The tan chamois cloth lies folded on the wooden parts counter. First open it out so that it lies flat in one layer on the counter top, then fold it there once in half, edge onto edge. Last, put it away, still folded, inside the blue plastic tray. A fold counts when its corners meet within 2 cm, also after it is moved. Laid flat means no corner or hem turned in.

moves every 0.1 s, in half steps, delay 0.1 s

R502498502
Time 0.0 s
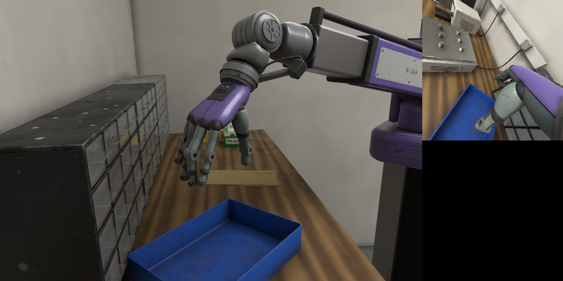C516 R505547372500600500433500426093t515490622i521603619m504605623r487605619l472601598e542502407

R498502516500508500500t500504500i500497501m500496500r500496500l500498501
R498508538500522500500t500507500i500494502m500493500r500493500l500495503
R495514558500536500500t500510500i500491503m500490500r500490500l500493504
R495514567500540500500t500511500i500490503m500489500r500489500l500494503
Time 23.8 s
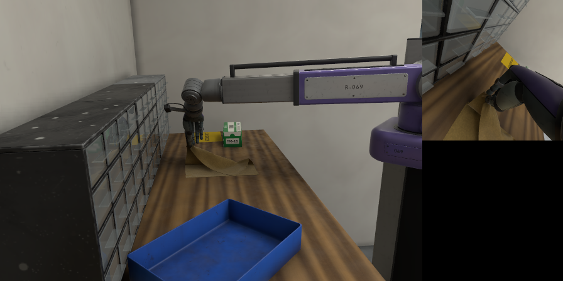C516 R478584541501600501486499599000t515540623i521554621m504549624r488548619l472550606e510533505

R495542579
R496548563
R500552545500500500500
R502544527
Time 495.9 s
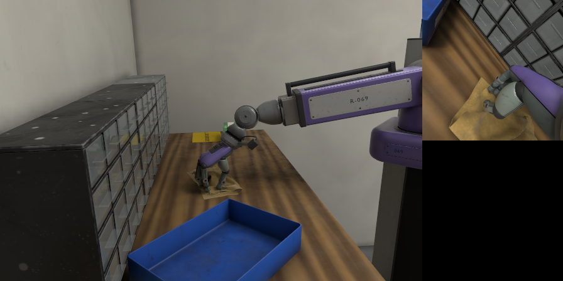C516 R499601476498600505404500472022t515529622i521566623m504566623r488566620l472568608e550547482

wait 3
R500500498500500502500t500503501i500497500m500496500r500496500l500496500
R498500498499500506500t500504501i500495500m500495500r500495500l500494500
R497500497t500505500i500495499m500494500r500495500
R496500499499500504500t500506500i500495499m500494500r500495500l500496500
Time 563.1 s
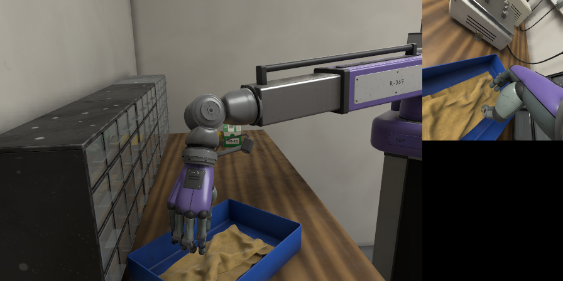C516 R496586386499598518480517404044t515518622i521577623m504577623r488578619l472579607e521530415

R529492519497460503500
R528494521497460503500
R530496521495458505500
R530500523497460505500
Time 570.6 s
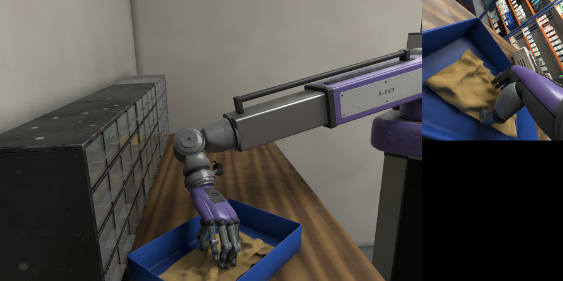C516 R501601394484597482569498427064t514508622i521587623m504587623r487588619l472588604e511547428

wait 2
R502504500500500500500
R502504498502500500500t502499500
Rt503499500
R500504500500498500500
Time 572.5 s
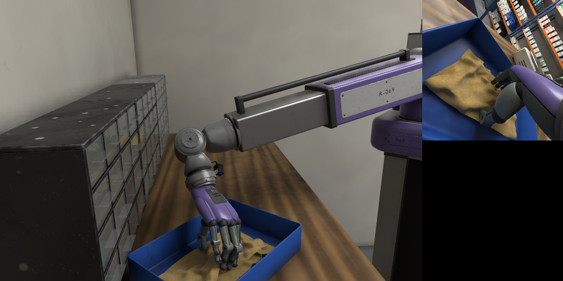C516 R502601394483597483570499428069t515505622i521589622m504590623r487590619l472590604e512547428

R507504495t504485500i500513497m500509500r500506500l500507497
R505504497t504487499i500506498r500505500
R505500497i500501500r500503500
R505494497t501498500i500499500m500499500r500502500
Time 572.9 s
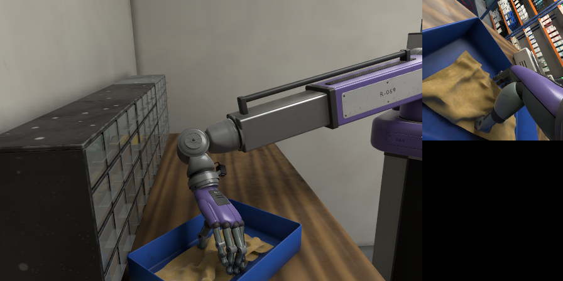C516 R503602393482597483570500428093t516490622i521602620m504600623r487599619l472598600e513547427

R505486497t499510502i500497501m500497500r500497500l500497502
R505478497t498518503i500495502m500496501r500496500
R502468498t498520502i500493502m500496500
R502460500t499498499i500501500m500503500r500503500l500502499
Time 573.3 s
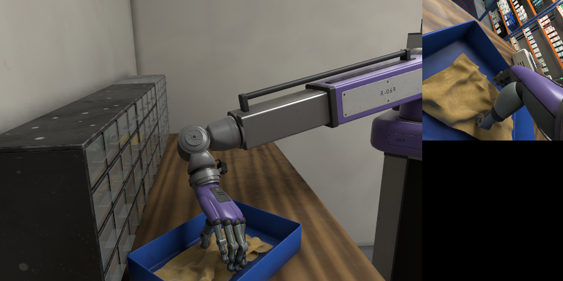C516 R504599392483597483570499428083t516500624i521598621m504597623r487597619l472596602e514546426

R502454500t499492498i500503499
R502456500r500504500
R500470500
R500486500
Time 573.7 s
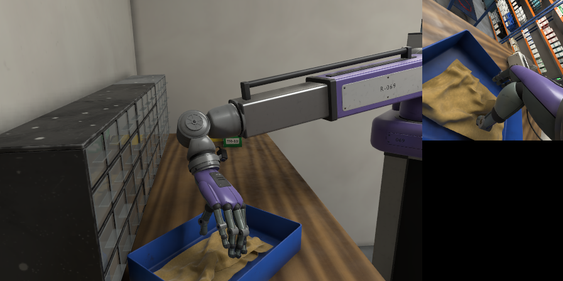C516 R504591392483597483570499428089t515496622i521599620m504600623r487601619l472598600e514539426

hold
hold
hold
R491500502498488502500t500504500i500501500m500497500r500497500l500498501
R483502502495476505500t500507500i500498501m500494500r500493500l500495502
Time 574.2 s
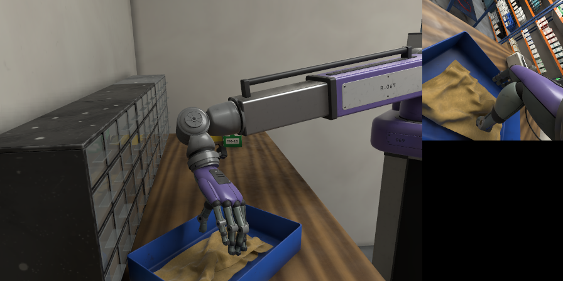C516 R504590392483597483570499428090t515495622i521599620m504600623r487601619l472598600e514538426

R477502503492468507500t500510500i500495502m500491500r500490500l500492503
R477502503490470506500t500511500i500491502m500489500r500489500l500492503
R477502503493476505500t500511500i500490502m500489500r500489500l500496502
R479502502495482503500t500509500i500489502m500489500r500490500l500497501
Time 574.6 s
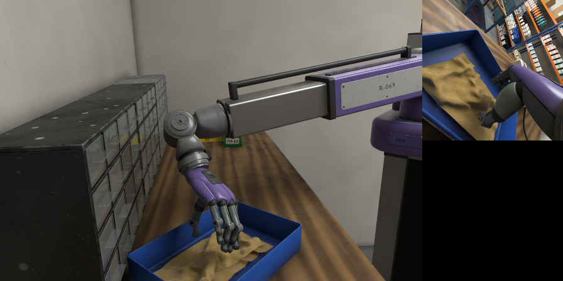C516 R499591392484595474582499443070t515506622i521593622m504590623r487590620l472590604e507539425

R487500501498490502500t500506500i500491501m500495500r500495500l501495502
Ri500494500m500496500r500497500l501494502
Rt500498500i500498500
Rt500499500i500498500l500499500
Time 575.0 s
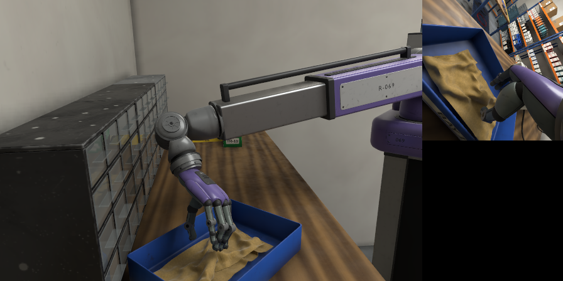C516 R497591392484595472586499449054t515514622i521583623m504582623r487582620l473584606e503539425

Rt500501500i500498500l500499500
Rt500502500m500499500
Rt500501500i500501500m500500499
Rt500501500i500501500
Ri500499500
Ri500499500
Rm500500501
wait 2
R503504497505500497500t500503500i500498500m500497500r500497500l500502500
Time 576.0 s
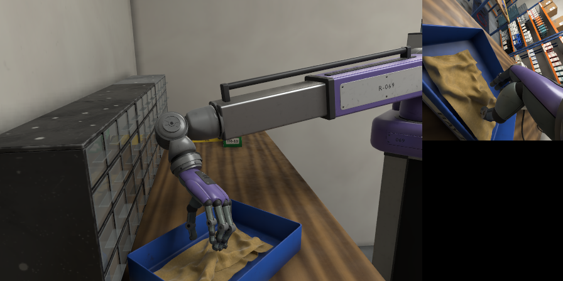C516 R497591392484595472586499448052t515514622i521581623m504581623r487582620l473583606e503539425

R505510495507502495500t500502500i500501500m500499500l500499500
R508514493509504496500t500507499i500498500m500498499r500497500l500497501
R507512495507504495500t500501500m500499500l500501500
R505508497i500501500l500499500
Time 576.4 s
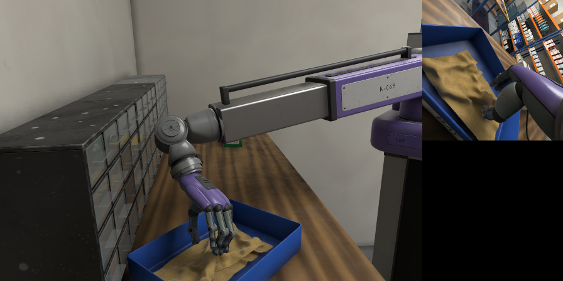C516 R498593391486596476585499447047t515518622i521580623m504579623r487579620l473582606e503541423

Rt500504499i500498500m500497500l500498500
Rt500499500i500499500m500499500l500497501
Rt500501500i500499500m500499500
Rt500497501i500499500m500501500
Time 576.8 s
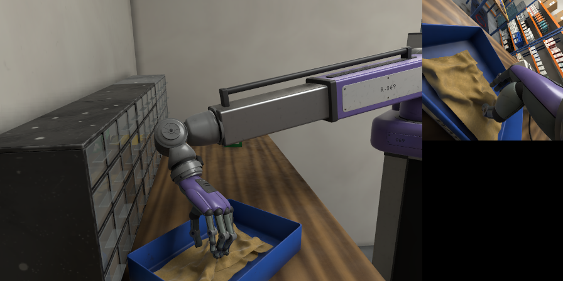C516 R498594391487597477585498447043t515520621i521579623m504577623r487579620l472580607e503542422

Ri500499500
hold
R502504500
R500514502
R500524502
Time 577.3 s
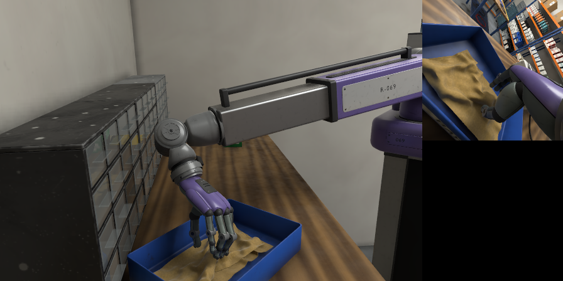C516 R498594391487597477585498447046t515517622i521578623m504578623r487579620l472580607e503542422

R500528502500498498500
R502528502
R502524502
R502516502
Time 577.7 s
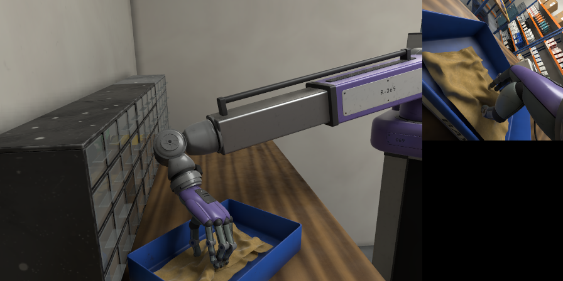C516 R498600391489597477585498447046t515517622i521578623m504578623r487579620l472580607e502546422

hold
R500504500
Rt501500500
hold
Rt501498500i500501500m500502500r500502500l500502500
R502504498500500502500t501493500i501505500m500505500r500505500l500505499
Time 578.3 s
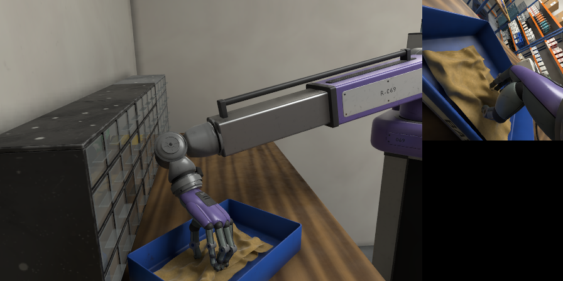C516 R498601391488597478585498447046t514517622i521578623m504578623r487579620l472580607e502548422

R507504495501500504500t502488500i501510500m500508500r500508500l500508498
R509504496501498504500t502483500i501515499m500510500r500510500l500508498
R509504496t502481499i501519497m500511500r500511500l500508497
R507504495t501485498i501518496l500507498
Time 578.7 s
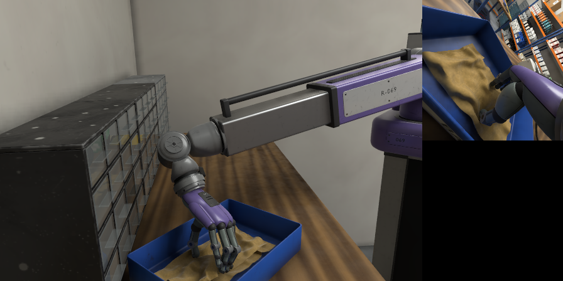C516 R499601391486597478585500448061t515508622i521584623m504585623r487586620l472587605e504547421

R507504495502498500500t501489498i501514496
R509502498t500496500i500505499m500499500r500501500l500501499
R509500498t500507502i500494502m500497500r500496500l500497501
R507496497t500516502i499488503m500495500r500494500l500495502
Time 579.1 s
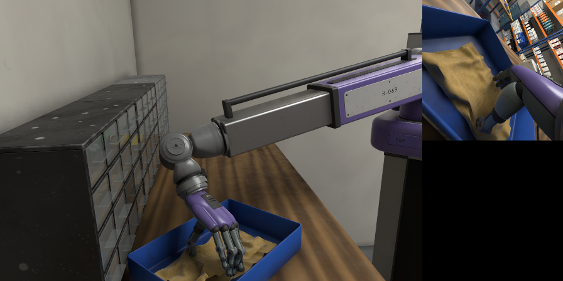C516 R501602390486597479586501449087t515494621i521600620m504592623r487594620l472593603e505548420

R507492497t501521502i500487503m500495500
R506486499i500490502
R504478499t500508500i500494501m500496500r500496500l500496501
R502468500t500501499r500495500l500496501
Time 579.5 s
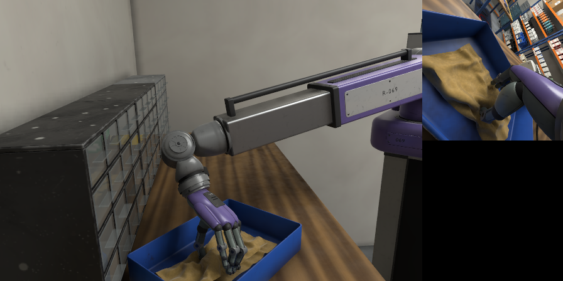C516 R502601389486597479586501449060t516512623i521587623m504587623r487588620l472588605e506547420

R502460500t499497499r500494500l500496501
R502454500t499491500i500504500m500504500r500505500l500504499
R502454500t500488500i500508499m500508500r500510500l500507498
R502470500t500490500m500508500l500508497
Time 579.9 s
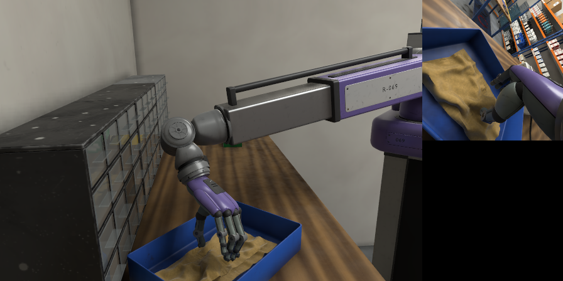C516 R502593389486597478586501449062t515510622i521587623m504587623r487586620l472587605e506541420

Ri500505499
R500496502
R500498502
hold
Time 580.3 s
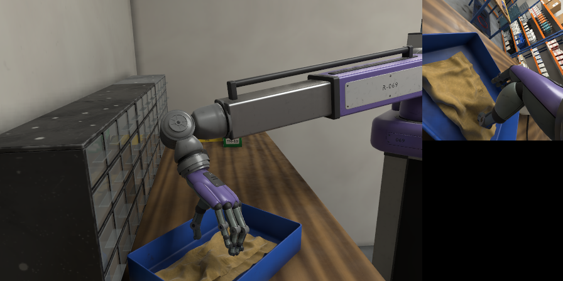C516 R502590389487597478586501449076t515502622i521593622m504593623r487593620l472593603e507538419

R507498508t500504500i500496501m500497500r500498500l500497501
R516498518502500500500t500507500i500493501m500493500r500494500l500494502
R526496528t500510500i500490501m500490500r500491500l500492503
R533496536504502501500t500510500i500489500m500489500r500489500l500493502
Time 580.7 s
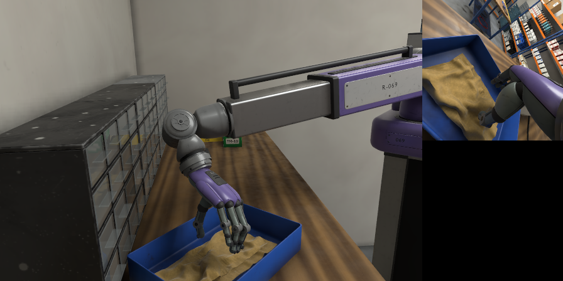C516 R503590390486597479586501449070t515505622i521590623m504590623r487591620l472590604e508537421

R536498539504502501500t500508500i500496500m500495500r500490500l500493502
R538502539506502501500t500506500i500497500m500495500r500496500l500498501
R536508539504502499500t500498500i500499500m500499500r500497500l500498501
R536510539504502499500t500499500i500495500m500497500l500498500
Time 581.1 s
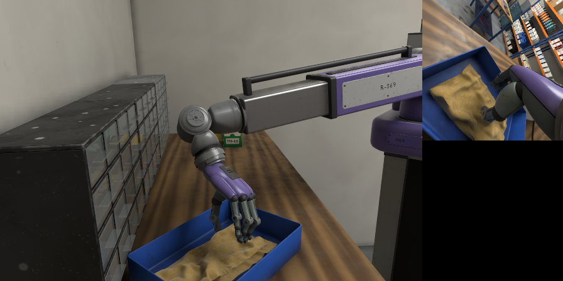C516 R510590398485597482585503448050t515516622i521581623m504580623r487580620l472582606e515537426

R531510534t500497500i500498500l500499500
R527508526t500502500l500499500
R516506518502500500500i500499500m500499500
Rt500509499i500495500m500497500
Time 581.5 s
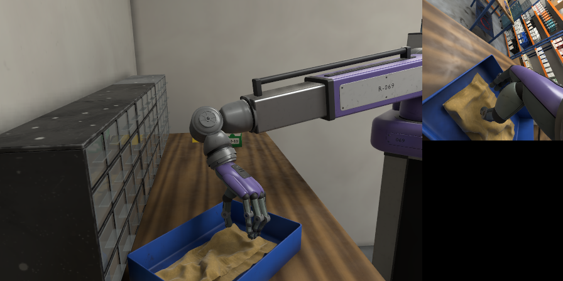C516 R516592404486598483585503447049t515514622i521578623m504578623r487579620l472581606e521538431

R503500503t500502500i501500500m500500499
Rt500501500i500501500
Rm500501500
R502498500502502500500
